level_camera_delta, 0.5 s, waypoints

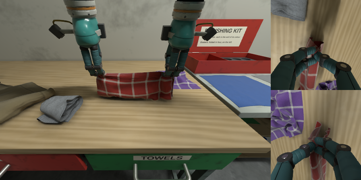R 112 127 304, 0 98 20, 1 20 -98, 0, tips 0 -9 144, 12 5 145, -12 3 146. L -122 122 307, -3 98 20, -10 -21 97, 0, tips 0 4 145, 12 -8 147, -12 -4 143. Base. Head 0 33. Camera 1054, 0 54 84, 100 0 0

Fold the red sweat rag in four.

R500527471506500500500t500518491i500488494m500485492 L500528472507502500500t500481488i500518491m500507496 B500500500
